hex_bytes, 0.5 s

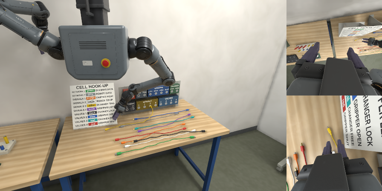R -238 620 1049, -51 85 -15, -29 0 96, 23. L -681 107 1105, 2 99 10, 100 -2 0, 94. Base. Camera 714, 0 38 93, 100 0 0

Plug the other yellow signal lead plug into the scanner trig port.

9D7730AA69D27FF518C22800800800800800800000800800800
